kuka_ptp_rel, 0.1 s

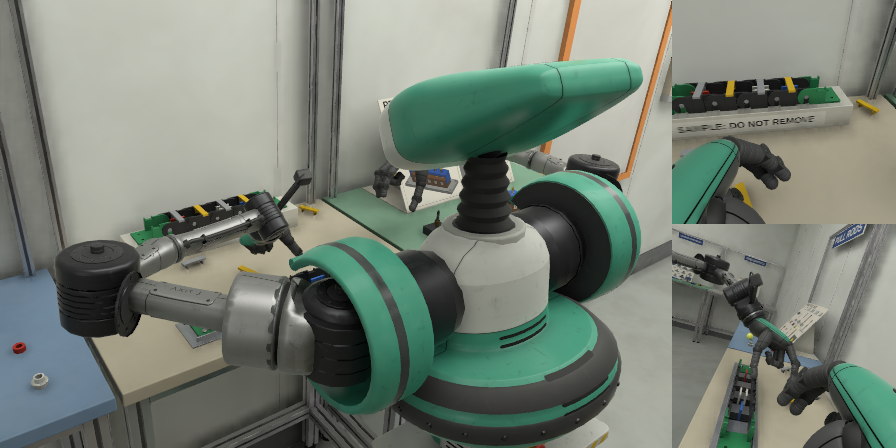R joints 85 66 -76 76 153 -84 -63, 487 -257 1028, -26 54 -80, 28 83 47, 69, tips 15 5 125, 23 89 125, 6 89 126, -10 40 66, -22 39 59. L joints 101 48 -98 120 46 -51 111, 520 6 972, 10 -58 -81, -99 -15 -1, 72, tips 15 -3 125, 23 -90 126, 7 -91 126, -10 -40 66, -21 -39 60. Torso joints 233. Base. Camera -386 555 1562, 72 -53 -45, -58 -81 4

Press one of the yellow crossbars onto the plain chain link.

R: PTP_REL {A1 -0.25, A2 -0.03, A3 -0.09, A4 -0.05, A5 0.01, A6 0.08, A7 -0.23}
L: PTP_REL {A1 -0.29, A2 1.83, A3 -0.14, A4 -1.06, A5 0.24, A6 0.86, A7 -0.51}
SET_torso({t1 1.8})
